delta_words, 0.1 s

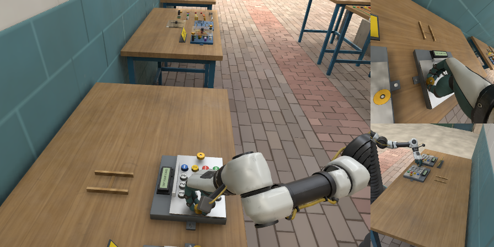R 48 563 429, 0 100 0, -69 0 72, 14, tips 11 31 124, 25 59 125, 5 61 125, -10 43 56, -22 42 51. Base. Camera 608, 1 58 82, 100 -2 0

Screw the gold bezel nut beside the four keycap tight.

R left 1 cw 5 close 14t516533485i496483493m500486493r500500500l500500500 B500500500
